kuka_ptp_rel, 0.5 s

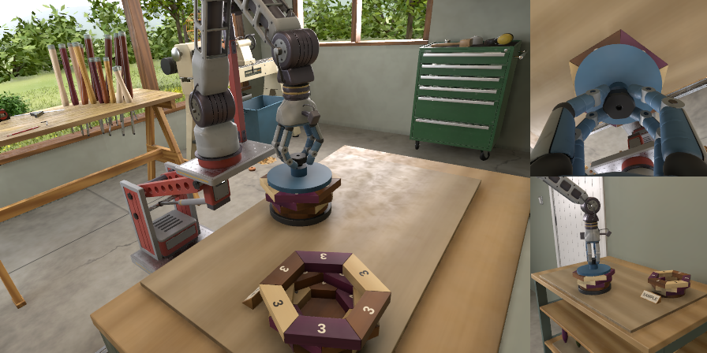R joints 16 15 113 0 52 101, 740 -131 156, -1 0 -100, -45 -89 1, 24, tips 19 -19 146, 18 21 146, -18 21 146, -18 -21 146. Torso joints 382. Base. Camera 1175 -736 472, -61 67 -43, 76 64 -8

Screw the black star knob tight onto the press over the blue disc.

PTP_REL {A1 0.14, A2 -0.13, A3 0.24, A4 0.13, A5 -0.30, A6 58.80}
GRIP(9.2)
SET_thumb({thumb_x 0.0, thumb_y 0.9, thumb_z -0.5})
SET_index({index_x 0.0, index_y -1.5, index_z -0.5})
SET_middle({middle_x 0.0, middle_y 0.0, middle_z 0.3})
SET_ring({ring_x 0.0, ring_y 1.9, ring_z -0.3})
